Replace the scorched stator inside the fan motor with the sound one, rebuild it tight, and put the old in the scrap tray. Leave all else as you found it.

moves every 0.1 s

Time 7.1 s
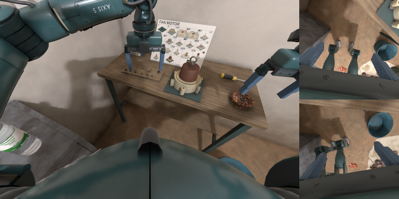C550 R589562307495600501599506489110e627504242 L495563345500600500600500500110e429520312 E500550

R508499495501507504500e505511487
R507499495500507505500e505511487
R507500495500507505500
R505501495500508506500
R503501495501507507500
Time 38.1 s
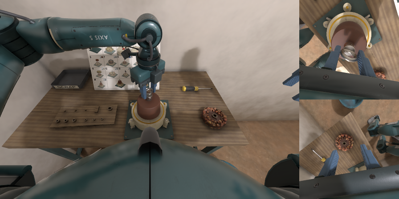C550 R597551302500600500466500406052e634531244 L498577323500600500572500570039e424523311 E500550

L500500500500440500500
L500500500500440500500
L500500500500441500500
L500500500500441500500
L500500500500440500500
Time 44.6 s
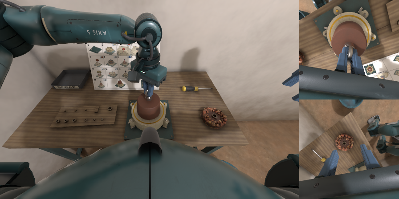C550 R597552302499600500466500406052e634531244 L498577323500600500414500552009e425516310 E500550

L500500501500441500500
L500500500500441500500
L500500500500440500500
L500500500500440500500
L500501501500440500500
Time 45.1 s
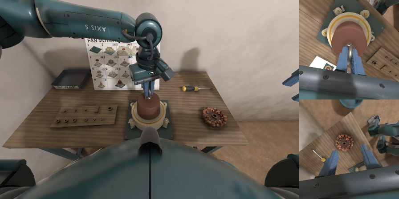C550 R597552302499600500466500406052e634531244 L498577323500600500414500450009e425511308 E500550

L500501501500441500500
L500501500500441500500e504485495
L500501500500444500540
L500501500500464500540
L500500501500486500539
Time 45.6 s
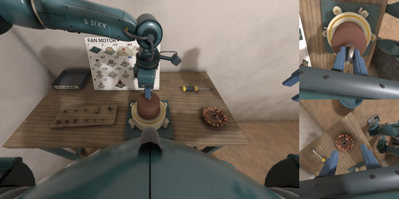C550 R597552302499600500466500406052e634531244 L498577323500600500490500401022e427505306 E500550

hold
hold
hold
hold
hold
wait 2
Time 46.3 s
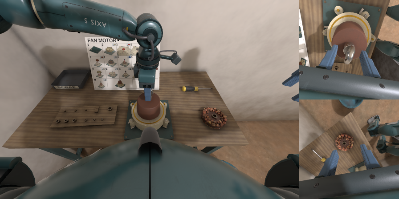C550 R597552302499600500466500406052e634531244 L498577323500600500492500400052e427505306 E500550

L500500500500524500500
L500500500500547500500
L500500500500558500500
L500500500500559500500
L500500500500560500500
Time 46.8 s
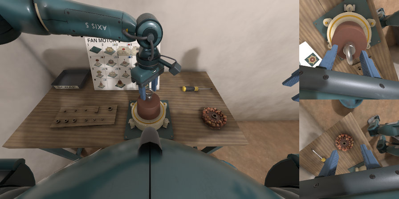C550 R597552302499600500466500406052e634531244 L498577323500600500426500433052e426510308 E500550

L500500500500560500500
L500500500500559499500
L500500500500559499500e498508502
L500500500500559500500
L500500500501560500500
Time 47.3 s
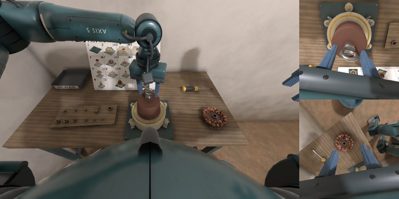C550 R597552302499600500466500406052e634531244 L498577323500600499403500523052e425515309 E500550

L500500500501560500500
L500500500500559500500
L500500500500559500500
L500500500500559500500
L500500500500559500500e499505501
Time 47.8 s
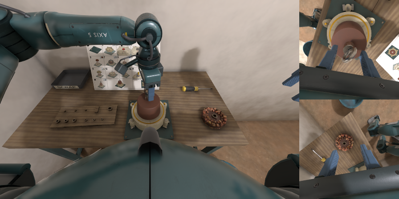C550 R597552302499600500466500406052e634531244 L498577323500600500473500596052e424520311 E500550

L500500500500560500500
L500500500500560500500
L500500500500559500500
L500500500500559500500
L500500500500560500500
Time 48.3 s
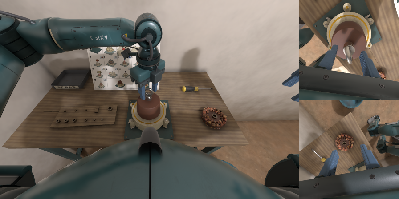C550 R597552302499600500466500406052e634531244 L498577323500600500579500562052e424524311 E500550

L500500500500560500500
L500500500500555500460e499502500
L500500500500535500460
L500500500500514500460
L500500500500503500460
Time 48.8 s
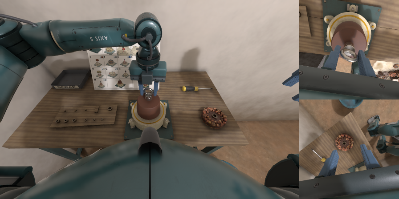C550 R597551302499600500466500406052e634531244 L498577323500600500600500492040e424525312 E500550

L500500500500500500490
L500500500500499500490
L500500500500496500490
L500500500500477500500
L500500500500455500500
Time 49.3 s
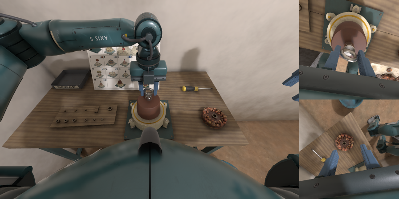C550 R597551302499600500466500406052e634531244 L498577323500600500599500513039e424525312 E500550

L500500500500443500500
L500500500500442500500
L500500500500442500500
L500500500500441500500
L500500500500441500500e499490498
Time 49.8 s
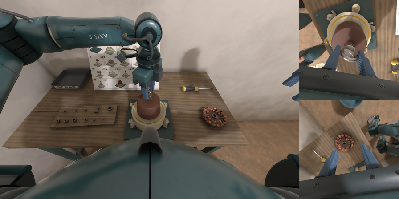C550 R597551302500600500466500406052e634531244 L498576323500600500538500593039e424523311 E500550

L500500500500441500500
L500500500500442500500
L500500500500442500500
L500500500500441500500
L500500500500441500500
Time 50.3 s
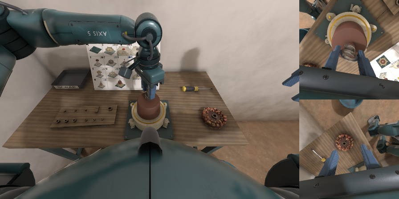C550 R597552302499600500466500406052e634531244 L498577323500600500447500585039e424518310 E500550

L500500500500441500500e501489497
L500500500500442500500
L500500500500442500500
L500500500500441500500
L500500500500441500500
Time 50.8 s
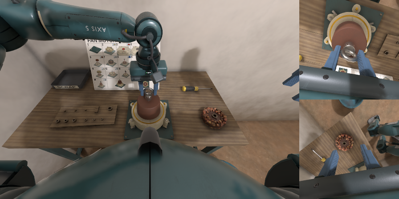C550 R597551302499600500466500406052e634531244 L498576323500600500400500495039e425513309 E500550

L500500500500441500500
L500500500500442500500
L500500500500446500500e503487496
L500500500500465500500
L500500500500486500500
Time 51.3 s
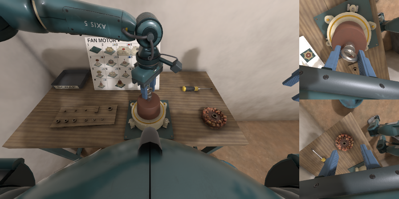C550 R597552302499600500466500406052e634531244 L498576323500600500445500417039e426508307 E500550

hold
hold
L500498501
L500496500
L500495500
L500495500
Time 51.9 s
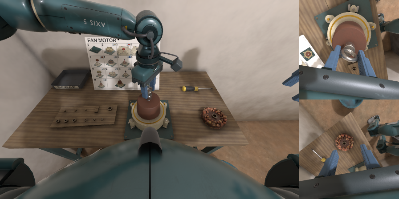C550 R597552302499600500466500406052e634531244 L498575323500600500445500416039e426507307 E500550

L500496500
hold
L500499500
hold
L500497501500501500500
L500487506500508500500
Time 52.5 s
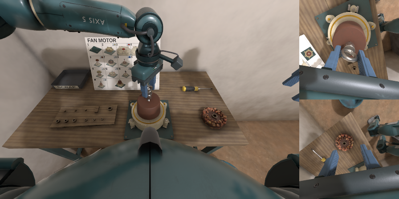C550 R597552302499600500466500406052e634531244 L498574323500600500445500417039e426507307 E500550

L500478512500516500500
L499482519500526500500
L499492523500534500500
L499499526500538500500
L500500527500539500500
